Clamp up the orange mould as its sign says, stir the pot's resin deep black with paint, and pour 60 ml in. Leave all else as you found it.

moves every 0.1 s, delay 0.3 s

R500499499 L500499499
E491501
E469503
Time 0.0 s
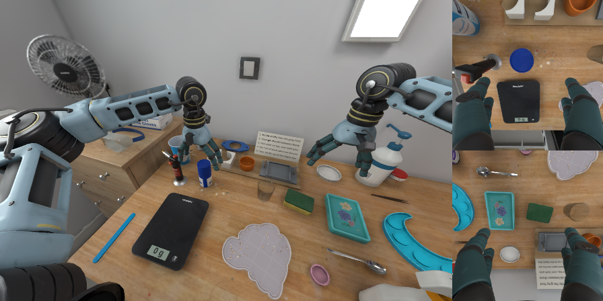C538 R584572330500600500405500533112t519434631i519566631m481566631r481434631e607529258 L482582345500600500595500468112t519566631i519434631m481434631r481566631e416538307 E519538

E436505
E402508
E375510
E358512
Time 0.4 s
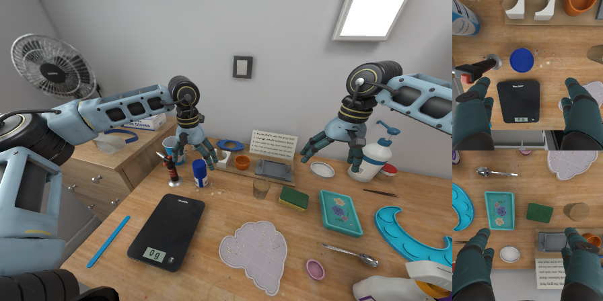C538 R577572335500600500404500526112t519434631i519566631m481566631r481434631e605529264 L475582343500600500597500474112t519566631i519434631m481434631r481566631e411537302 E515538

E355512
E365511
R501500499 E388509
E421506
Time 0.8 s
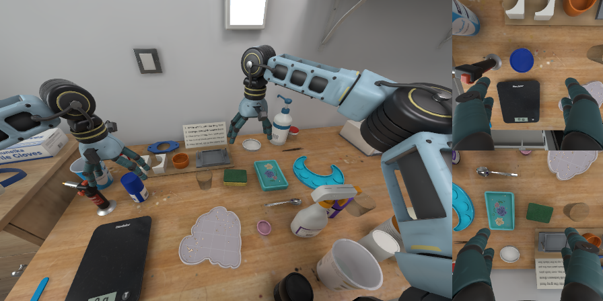C541 R514571357500600500403500475112t519434631i519566631m481566631r481434631e574528309 L422581314500600500597500525112t519566631i519434631m481434631r481566631e387537246 E486541

hold
hold
hold
hold
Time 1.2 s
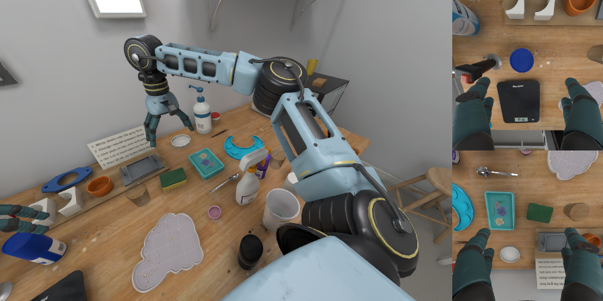C543 R456570348500600500424500435112t519434631i519566631m481566631r481434631e530527332 L392580268500600500576500565112t519566631i519434631m481434631r481566631e391536192 E459543

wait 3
E506500
E525499
E555497
E589495
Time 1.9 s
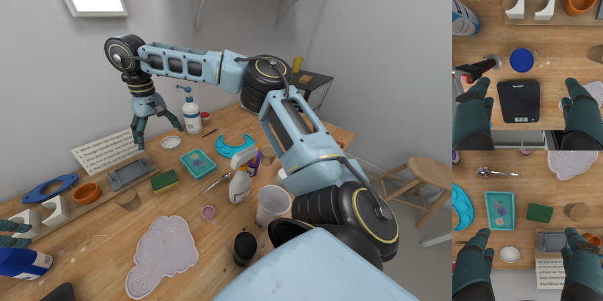C543 R451570346500600500427500432112t519434631i519566631m481566631r481434631e526527333 L390580263500600500573500568112t519566631i519434631m481434631r481566631e392536188 E457543

E619493
E639491
E648491
E644491
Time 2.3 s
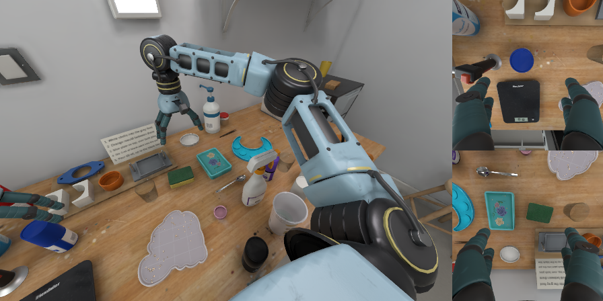C542 R473570354500600500416500446112t519434631i519566631m481566631r481434631e544527327 L399580283500600500584500554112t519566631i519434631m481434631r481566631e387536208 E467542

E628492
E601494
E566496
hold
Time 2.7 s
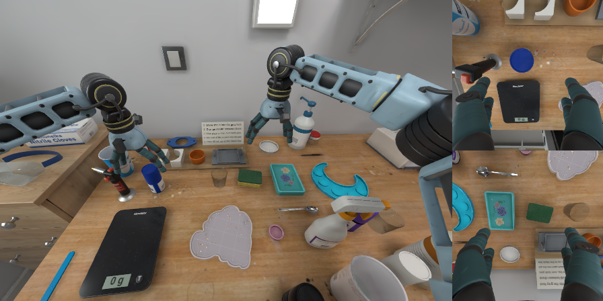C540 R550571349500600500400500503112t519434631i519566631m481566631r481434631e594528287 L448581333500600500600500497112t519566631i519434631m481434631r481566631e396537278 E502540

hold
hold
hold
hold
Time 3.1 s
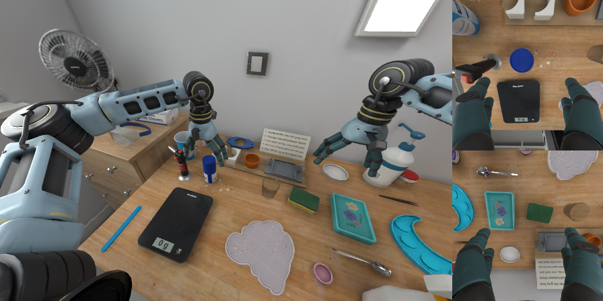C539 R589571326500600500407500537112t519434631i519566631m481566631r481434631e609529253 L488581346500600500593500463112t519566631i519434631m481434631r481566631e420537312 E522539

hold
R507499496 L500495499t500498500i500502500m500502500r500497500
R516499492 L500489499t500488500i500512500m500512500r500488500
R530500486 L500481499t500488500i500512500m500512500r500488500
R539500482 L501476498t500489500i500511500m500511500r500489500
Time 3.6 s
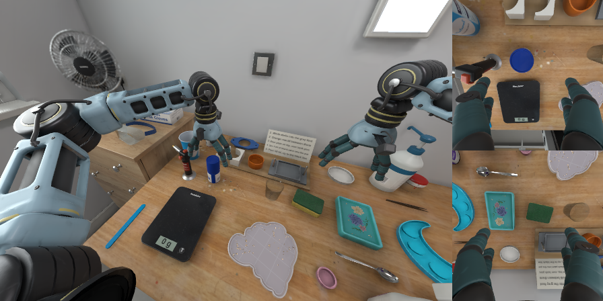C539 R591571324500600500408500539112t519434631i519566631m481566631r481434631e609529251 L490581346500600500592500461112t519566631i519434631m481434631r481566631e422537313 E523539

R538500482 L500477498t500489500i500511500m500511500r500489500
R529499486 L500482498t500489500i500511500m500511500r500489500
R516499491 L499488499t500489500i500511500m500511500r500489500
R507499496 Lt500489500i500511500m500511500r500489500
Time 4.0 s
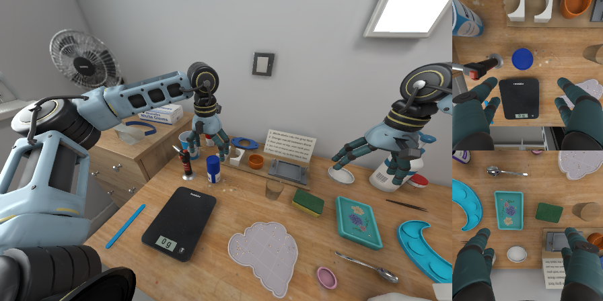C539 R601572320500600500408500539112t519434631i519566631m481566631r481434631e613530247 L490575346500600500592500461090t519553631i519446631m481446631r481553631e423536313 E523539

Lt500489500i500511500m500511500r500489500
L500500499t500489500i500511500m500511500r500489500
Lt500488500i500511500m500511500r500488500
Lt500488500i500512500m500512500r500488500
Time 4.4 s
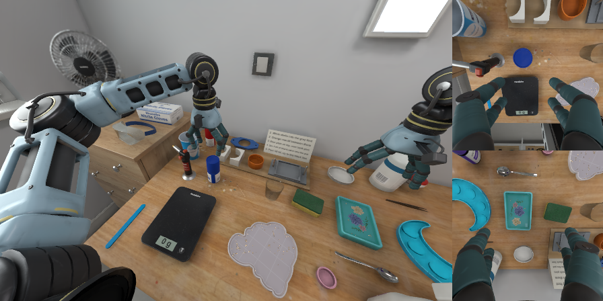C539 R607571318500600500408500539112t519434631i519566631m481566631r481434631e616530243 L490571346500600500592500461064t519539631i519459632m481459632r481541631e423534313 E523539

Lt500494500i500512500m500512500r500488500
R499499498 Lt500495499i500506499m500506499r500494499
L499499498r500498499
Lt500492498i500509497m500509497r500491497
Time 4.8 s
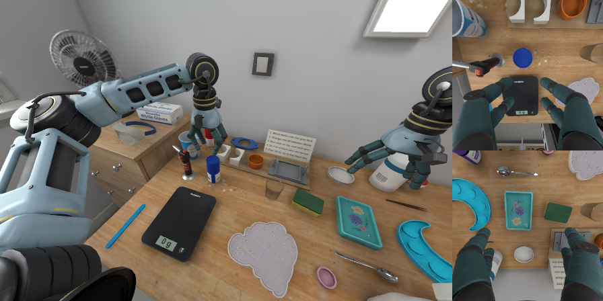C539 R607571318500600500408500539112t519434631i519566631m481566631r481434631e616530243 L490571346500600500592500461037t519525632i519471632m481471632r481528632e423534313 E523539

Lt500500501i500501500m500501500r500499500
Lt500494498i500511497m500511497r500489497
Lt500503501i500499501m500499501r500502501
hold
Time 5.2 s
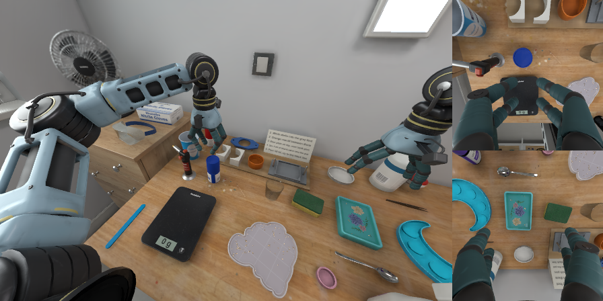C539 R607571317500600500408500539112t519434631i519566631m481566631r481434631e616530243 L490571346500600500592500461024t519519630i519479630m481479630r481521630e423534313 E523539

B500500496
Li500497501m500497501 B500502484
B500504466
B501506450
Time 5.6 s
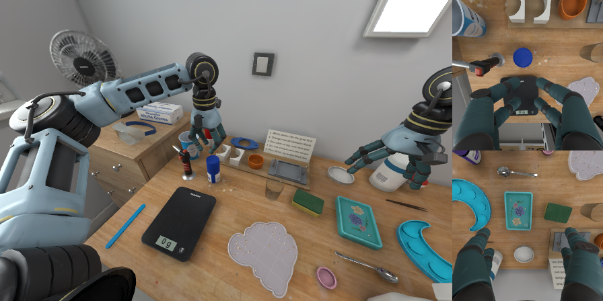C539 R607571317500600500408500539112t519434631i519566631m481566631r481434631e616530243 L490571346500600500592500461024t519521631i519480630m481480630r481520630e423534313 E523539

B501507439
B501508433
B501508432
B501508438
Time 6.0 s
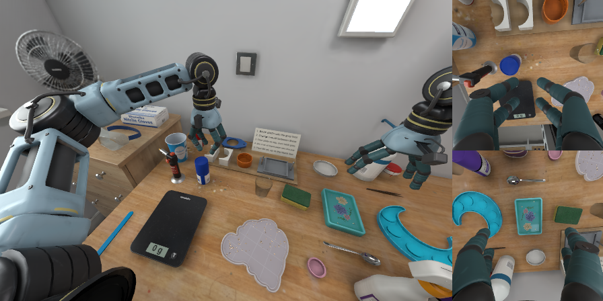C539 R607571317500600500408500539112t519434631i519566631m481566631r481434631e616530245 L490571346500600500592500461027t519522631i519479631m481479631r481521631e421534311 E523539

B501506449
B500504464
B500502481
hold
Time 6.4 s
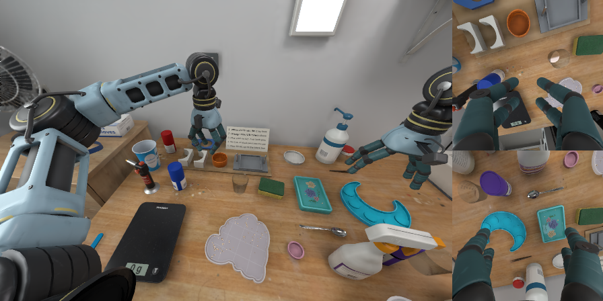C539 R607571317500600500408500539112t519434631i519566631m481566631r481434631e616530245 L490571346500600500592500461027t519522631i519479631m481479631r481521631e421534312 E523539

B500500499
B500500497
B500501495
B500501493
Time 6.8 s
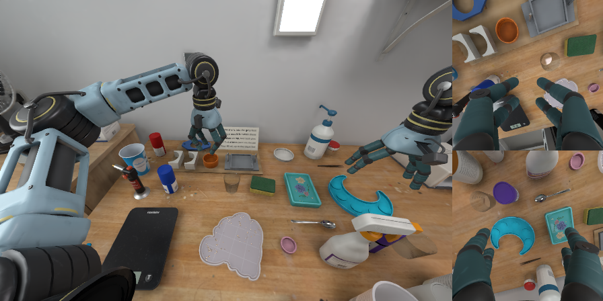C539 R607571317500600500408500539112t519434631i519566631m481566631r481434631e616530243 L490571346500600500592500461027t519522631i519479631m481479631r481521631e423534313 E523539

B500501491
B500501489
B500501488
B500502487
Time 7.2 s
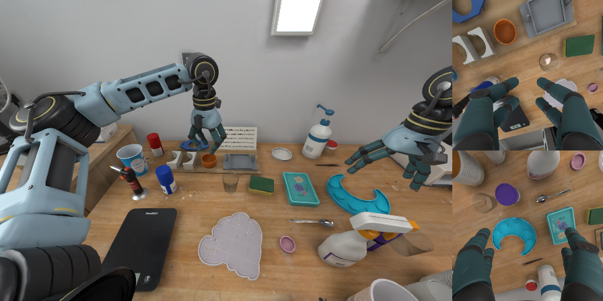C539 R607571317500600500408500539112t519434631i519566631m481566631r481434631e616530243 L490571346500600500592500461027t519522631i519479631m481479631r481521631e423534313 E523539

B500502486
B500502485
B501502484
B501502483
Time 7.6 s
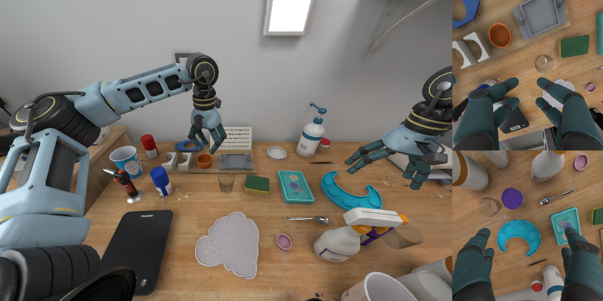C539 R607571317500600500408500539112t519434631i519566631m481566631r481434631e616530243 L490571346500600500592500461027t519522631i519479631m481479631r481521631e423534313 E523539

B500502483
B500502483
B500502482
B500502482
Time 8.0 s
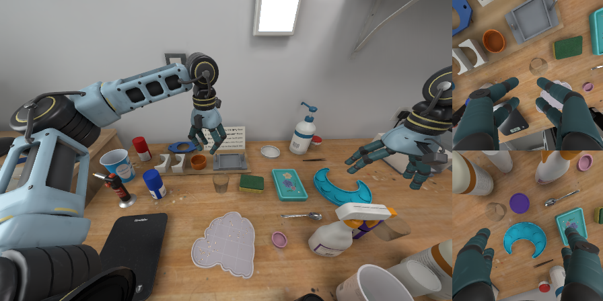C539 R607571317500600500408500539112t519434631i519566631m481566631r481434631e616530243 L490571346500600500592500461027t519522631i519479631m481479631r481521631e423534313 E523539

B500502482
B500502482
B500502483
B500502484
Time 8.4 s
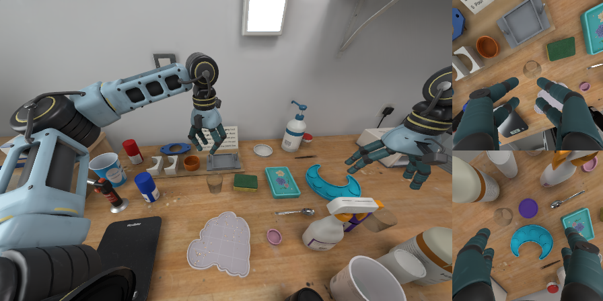C539 R607571317500600500408500539112t519434631i519566631m481566631r481434631e616530243 L490571346500600500592500461027t519522631i519479631m481479631r481521631e423534313 E523539

B500502484
B500502485
B501502486
B501501488
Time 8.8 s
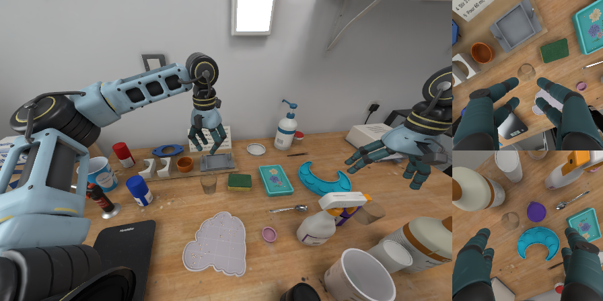C539 R607571317500600500408500539112t519434631i519566631m481566631r481434631e616530243 L490571346500600500592500461027t519522631i519479631m481479631r481521631e423534313 E523539

B500501489
B500501490
L500499498 B500501491
B500501493
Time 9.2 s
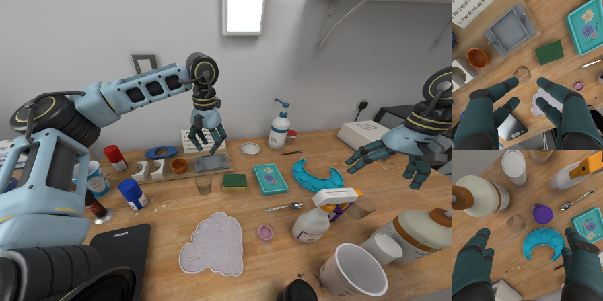C539 R607571317500600500408500539112t519434631i519566631m481566631r481434631e616530243 L490571346500600500592500461027t519522631i519479631m481479631r481521631e423534313 E523539

B500501496
B500500497
hold
hold
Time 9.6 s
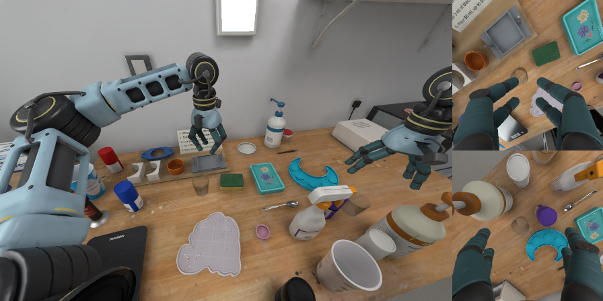C539 R607571317500600500408500539112t519434631i519566631m481566631r481434631e616530243 L490571346500600500592500461027t519522631i519479631m481479631r481521631e423534313 E523539

hold
B500501499
B500501497
B500501496
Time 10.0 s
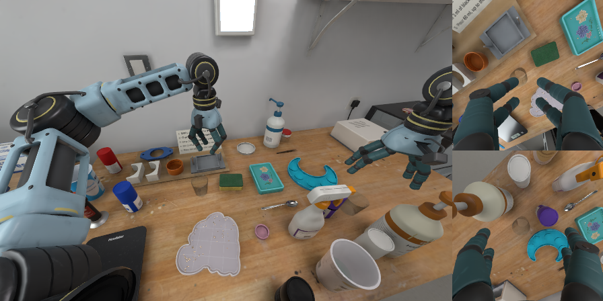C539 R607571317500600500408500539112t519434631i519566631m481566631r481434631e616530243 L490571346500600500592500461027t519522631i519479631m481479631r481521631e423534313 E523539

B500500496
B500500496
B500500495
B500501494
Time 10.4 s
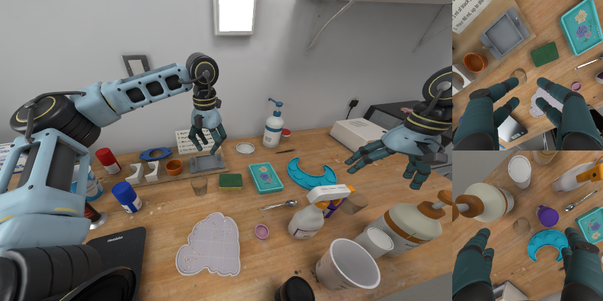C539 R607571317500600500408500539112t519434631i519566631m481566631r481434631e616530243 L490571346500600500592500461027t519522631i519479631m481479631r481521631e423534313 E523539

B500501494
B500501493
B500501493
B500501492
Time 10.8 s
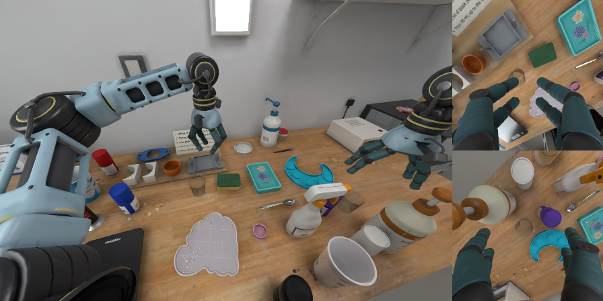C539 R607571317500600500408500539112t519434631i519566631m481566631r481434631e616530243 L490571346500600500592500461027t519522631i519479631m481479631r481521631e423534313 E523539

B500501492
B500501491
B500501491
B500501491
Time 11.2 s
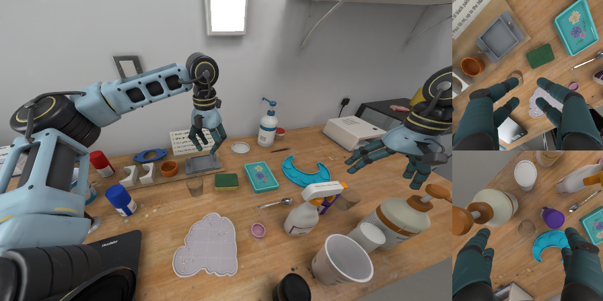C539 R607571317500600500408500539112t519434631i519566631m481566631r481434631e616530243 L490571346500600500592500461027t519522631i519479631m481479631r481521631e423534313 E523539

B500501491
B500501491
B500501491
B500501491
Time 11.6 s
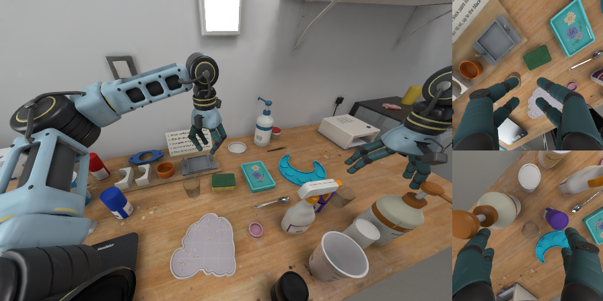C539 R607571317500600499408500539112t518434631i519566631m481566631r481434631e616530243 L490571346500600500592500461027t519522631i519479631m481479631r481521631e423534313 E523539

B500501491
B500501491
Rt500499500 B500501491
B500501492
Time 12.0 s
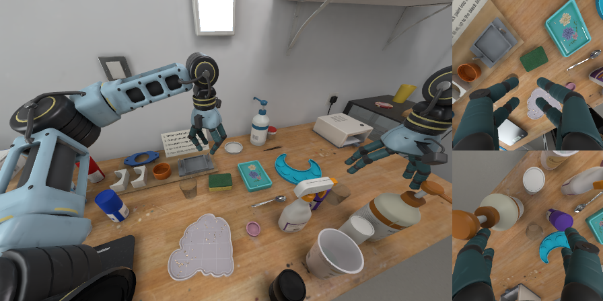C539 R607571317500600499408500539112t518434631i519566631m481566631r481434631e616530243 L490571346500600500592500461027t519522631i519479631m481479631r481521631e423534313 E523539

B501501492
Rt500499499 B501501492
B500501493
B500501493
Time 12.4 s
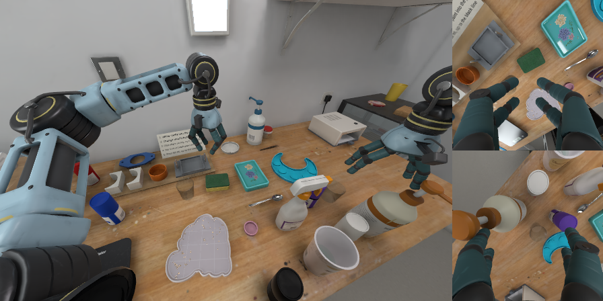C539 R607571317500600499408500539112t518434631i519566631m481566631r481434631e616530243 L490571346500600500592500461027t519522631i519479631m481479631r481521631e423534313 E523539

B500501494
B500501494
B500500495
B500500495
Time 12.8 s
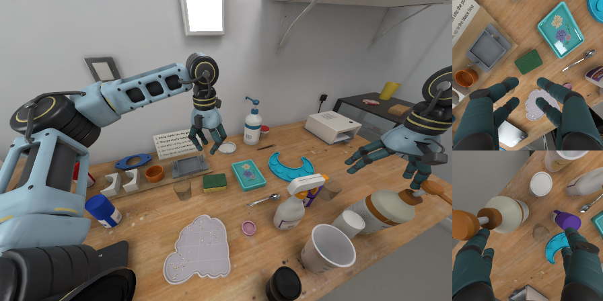C539 R607571317500600500408500539112t518434631i519566631m481566631r481434631e616530243 L490571346500600500592500461027t519522631i519479631m481479631r481521631e423534313 E523539

B500500496
Rt500500501 B500501497
B500501498
hold
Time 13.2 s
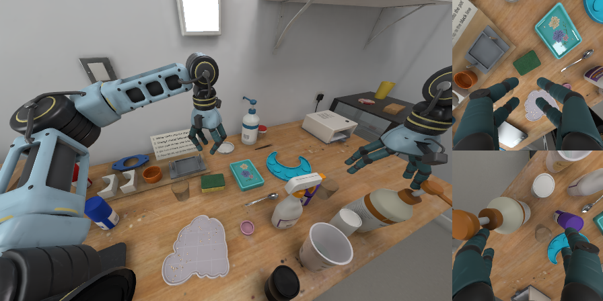C539 R607571317500600500408500539112t518433631i519566631m481566631r481434631e616530243 L490571346500600500592500461027t519522631i519479631m481479631r481521631e423534313 E523539

Rt501501500 B500500499
hold
hold
hold
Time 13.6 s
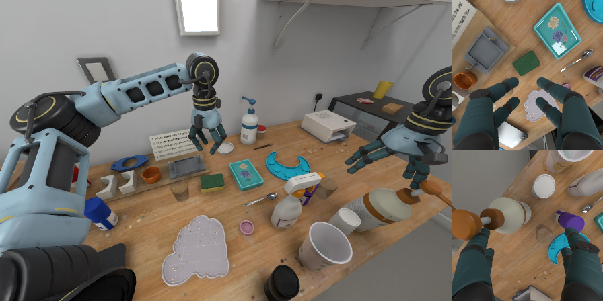C539 R607571317500600499408500539112t518434632i519566631m481566631r481434631e616530242 L490571346500600500592500461027t519522631i519479631m481479631r481521631e423534313 E523539

Rt500499499 L491502499500498500500
L481506500500495500500
Rt499499499 L465511500500490500500
L452516501500487500500
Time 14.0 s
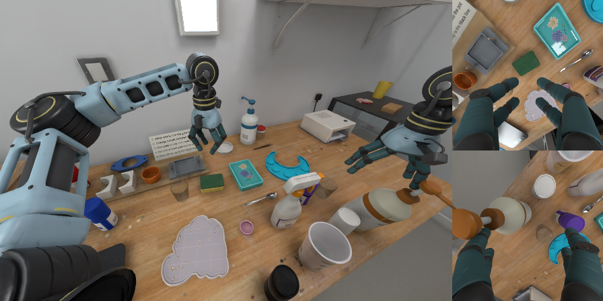C539 R607571317500600500408500539112t519435631i519566631m481566631r481434631e616530243 L490571346500600500592500461027t519522631i519479631m481479631r481521631e423534313 E523539

L442519501500484500500
Rt500499500 L439520501500484500500
L438520501500483500500
L439520501500483501500
